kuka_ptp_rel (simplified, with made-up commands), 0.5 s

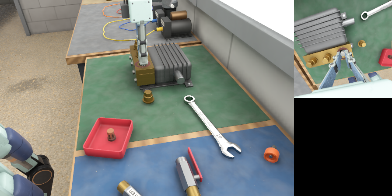R joints 33 40 30 102 -27 45 -146, 521 -86 955, 0 0 -100, -38 -92 0, 16. Torso joints 430. Base. Camera 200 -681 1275, 39 71 -58, 86 -51 -6

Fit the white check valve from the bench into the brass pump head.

PTP_REL {A1 -0.36, A2 -0.22, A3 -0.29, A4 0.30, A5 -0.32, A6 -0.39, A7 0.52}
GRIP(34.1)
